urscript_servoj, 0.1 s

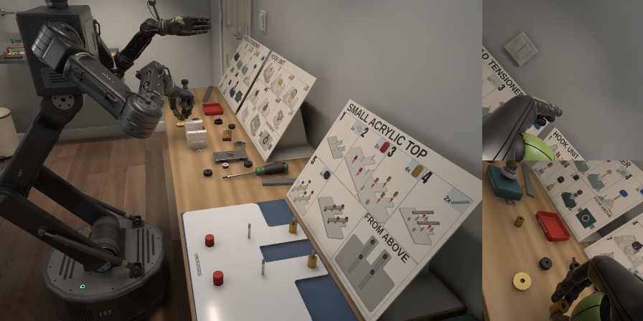R joints 52 41 -75 132 30 -71 50, 374 -38 67, 7 6 -100, 79 60 9, 8, tips 15 36 123, 23 58 125, 5 60 125, -10 42 57, -22 41 52. L joints 12 44 3 135 -136 39 -76, 473 186 367, 44 -90 7, -90 -44 -4, 96, tips 15 12 123, 21 -106 124, 4 -106 125, -13 -107 122, -28 -104 102. Torso joints 408. Base. Camera 284 -1309 544, 21 86 -47, 97 -24 0
servoj([0.9037, 0.7161, -1.3170, 2.3003, 0.5190, -1.2360, 0.8785]) # right
rq_move(233) # right
set_thumb([0.015, 0.036, 0.123]) # right
set_index([0.023, 0.058, 0.125]) # right
set_middle([0.005, 0.060, 0.125]) # right
set_ring([-0.010, 0.042, 0.057]) # right
set_little([-0.022, 0.041, 0.052]) # right
servoj([0.2117, 0.7599, 0.0445, 2.3535, -2.3652, 0.6770, -1.3229]) # left
rq_move(0) # left
set_thumb([0.015, 0.012, 0.123]) # left
set_index([0.021, -0.106, 0.124]) # left
set_middle([0.004, -0.106, 0.125]) # left
set_ring([-0.013, -0.107, 0.122]) # left
set_little([-0.028, -0.104, 0.102]) # left
set_torso([0.408])
set_base([0.000, 0.000, 0.0000])

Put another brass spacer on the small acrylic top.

servoj([0.9621, 0.8148, -1.2413, 2.3525, 0.6240, -1.2800, 0.9083]) # right
rq_move(254) # right
set_thumb([0.017, 0.049, 0.119]) # right
set_index([0.022, 0.051, 0.123]) # right
set_middle([0.005, 0.054, 0.122]) # right
set_ring([-0.010, 0.042, 0.056]) # right
set_little([-0.021, 0.042, 0.051]) # right
servoj([0.2096, 0.7591, 0.0445, 2.3541, -2.3666, 0.6762, -1.3235]) # left
set_base([0.000, 0.000, -0.0001])
